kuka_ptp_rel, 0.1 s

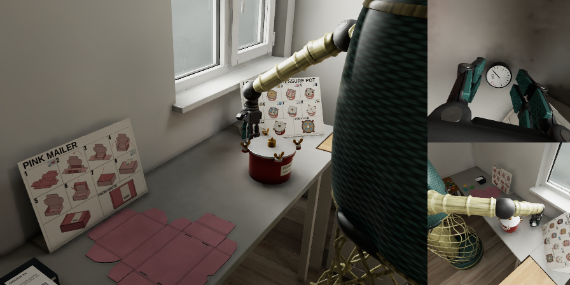R joints 88 24 47 59 -65 -53 -53, 917 -260 53, -1 0 -100, 98 -18 -1, 56. Torso joints 837. Base. Camera -343 757 810, 76 -49 -44, -54 -84 0

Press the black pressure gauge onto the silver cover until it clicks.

PTP_REL {A1 -0.49, A2 -0.25, A3 -0.03, A4 -0.63, A5 0.19, A6 0.19, A7 -0.32}
